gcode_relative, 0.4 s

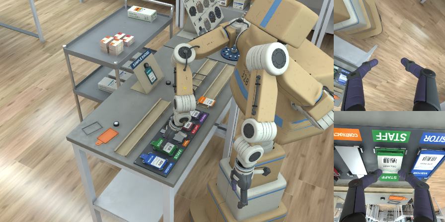R 420 -136 44, 23 -26 -94, 74 67 0, 35, tips 0 -25 146, 0 28 147. L 324 334 225, 0 0 -100, 22 98 0, 53, tips 0 35 146, 0 -35 147. Base. Camera 768 893 1204, -25 -71 -66, -94 33 0

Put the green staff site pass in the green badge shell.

T1 G91 G1 X-0.4 Y-0.4 Z-2.4 A1.2 B0.7 C0.0 S20.5
T2 G91 G1 X0.0 Y0.0 Z0.0 A0.0 B0.0 C0.0 S53.3
